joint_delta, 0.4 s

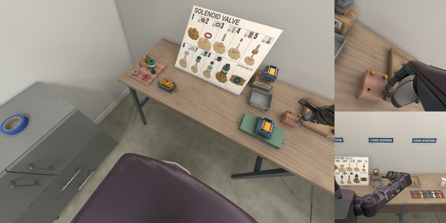R joints 95 50 -121 82 56 -48 79, 602 -322 753, 0 0 -100, 90 -43 0, 0, tips 13 31 104, 13 47 105, 6 37 55, -8 33 50, -18 33 44. Torso joints 531. Base. Camera 108 33 1235, 42 26 -87, 53 -85 0

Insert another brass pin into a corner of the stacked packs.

R556544510588519478433501t502513495i503488495m500500499r500501498l500501499 T502 B500500500
